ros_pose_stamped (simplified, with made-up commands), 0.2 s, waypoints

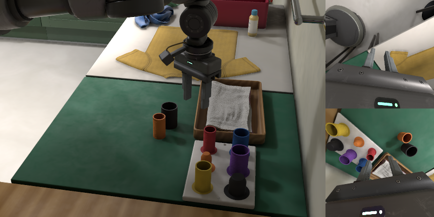R 539 -412 153, 0 0 -100, -26 97 0, 48. L 470 230 182, 0 0 -100, 98 17 0, 27. Camera 28 -1213 716, 39 75 -53, 88 -47 -1
right_pose: {position: {x: 0.5395, y: -0.4124, z: 0.1531}, orientation: {x: -0.131, y: 0.991, z: 0.001, w: 0.002}}
right_gripper: {position: 0.0481}
left_pose: {position: {x: 0.4698, y: 0.2302, z: 0.1820}, orientation: {x: -0.643, y: -0.766, z: -0.001, w: 0.002}}
left_gripper: {position: 0.0270}

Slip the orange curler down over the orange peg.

right_pose: {position: {x: 0.5153, y: -0.3690, z: 0.1489}, orientation: {x: -0.129, y: 0.992, z: 0.003, w: -0.002}}
left_pose: {position: {x: 0.4701, y: 0.2303, z: 0.1817}, orientation: {x: -0.643, y: -0.766, z: -0.001, w: 0.002}}
